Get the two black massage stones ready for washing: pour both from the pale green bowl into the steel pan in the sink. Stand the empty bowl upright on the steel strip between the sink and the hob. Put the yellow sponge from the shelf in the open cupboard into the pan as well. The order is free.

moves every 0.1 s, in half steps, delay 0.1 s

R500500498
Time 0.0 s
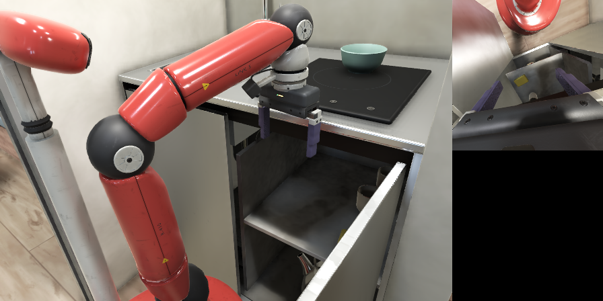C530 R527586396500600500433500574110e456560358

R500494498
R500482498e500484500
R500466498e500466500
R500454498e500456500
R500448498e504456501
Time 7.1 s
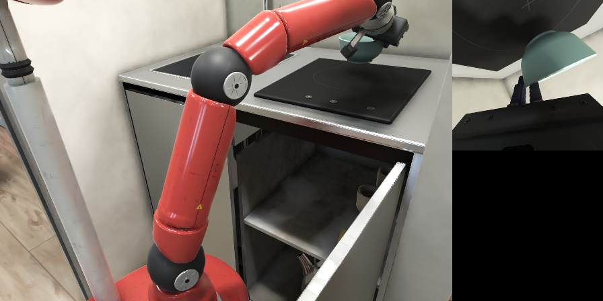C530 R598551460549553569430476568008e495542378

hold
hold
R478498515502494500500
R455496535502488500500
R432494554500480500500
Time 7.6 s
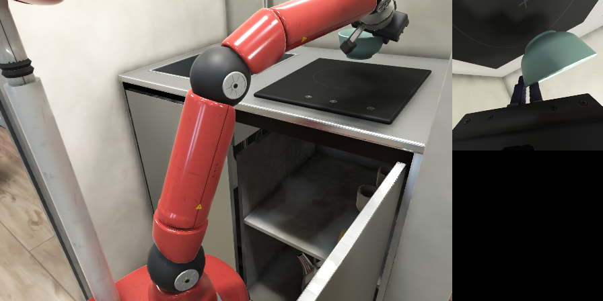C530 R596549461548553570429476567008e495542378

R417494567500476500500
R409494573500472498500
R406492575499472496500
R409492571498472491500
R409494571498470489500
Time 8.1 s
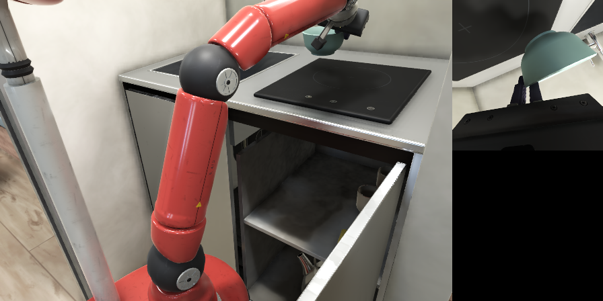C530 R575548479533553578416478550008e490541380

R409498571499470487500
R411502572497472485500
R411506572498474481500
R413508572499474479500
R413512572499476479500
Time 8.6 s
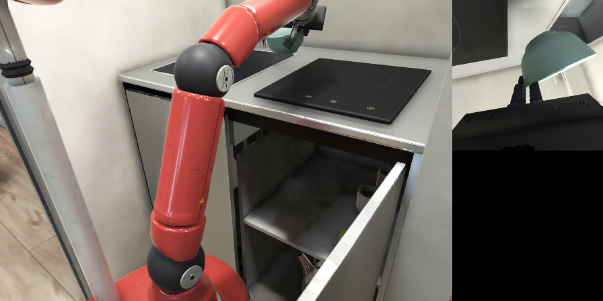C530 R552549499520551583404492527008e488541384

R415516573499478477500
R415520573499478477500
R418522571498480475500
R420524570498480473500
R418526569500480473500
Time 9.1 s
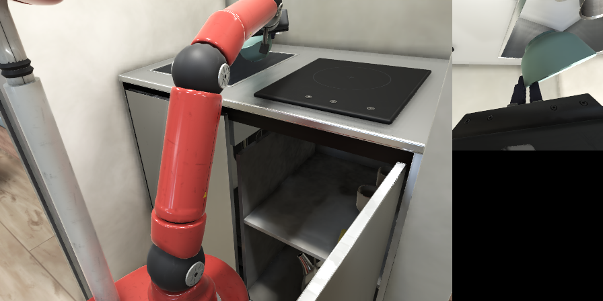C530 R530554519514550585401514507008e486543391

R420528570501480471500
R422532568499480469500
R430534562499480469500
R441532552499482469500
R457526535500484475500
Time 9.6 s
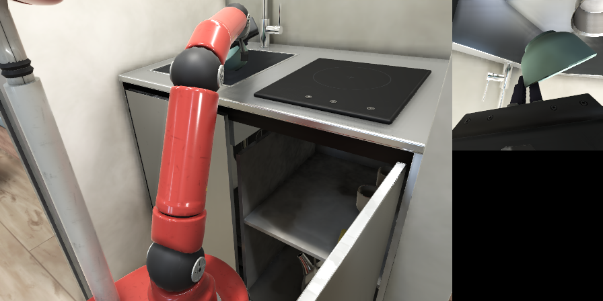C530 R510563538511548587409540489008e483547402

R473516520500488482500
R490506506
hold
R499498498500500500500
hold
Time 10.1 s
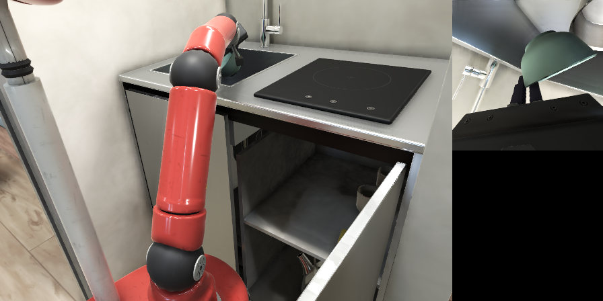C530 R504568544511547588417553482008e482549406

hold
R496502499500496492500
R491506502498492481500
R481508504498488473500
R475506502499484469500
